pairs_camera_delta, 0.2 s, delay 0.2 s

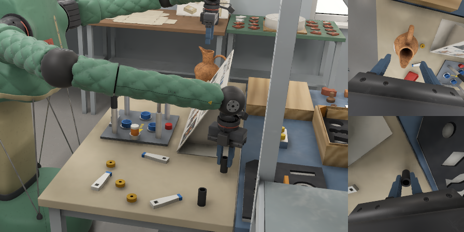R 160 143 1376, -3 91 42, 89 22 -40, 22. L 156 -339 1929, -4 91 42, -22 40 -89, 78. Camera 752, 3 -91 -42

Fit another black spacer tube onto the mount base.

R: position x=-21 y=-95 z=-17 rotation rx=+0.1 ry=-3.7 rz=-1.8 grip=-22 | L: position x=+0 y=+0 z=+0
